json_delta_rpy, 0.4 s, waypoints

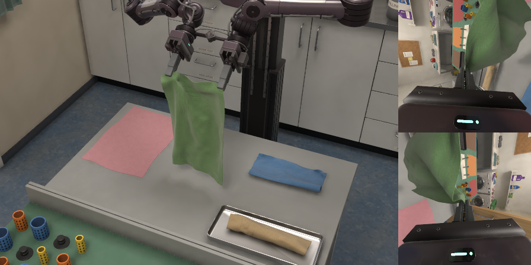R 586 -83 1235, 83 0 -56, 56 -1 83, 2. L 587 88 1235, 83 -1 -56, -56 0 -83, 2. Base. Camera 1770 570 2069, -71 -33 -62, -42 91 -1

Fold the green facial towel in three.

{"right": {"position": {"x": 1.3, "y": -0.5, "z": -0.6}, "grip": 0.00}, "left": {"position": {"x": 1.4, "y": 1.0, "z": -0.4}, "rotation": {"roll": 0.0, "pitch": -0.1, "yaw": 0.0}, "grip": 0.00}, "base": {"forward": 0.0, "left": -0.1, "turn_left": 0.0}}
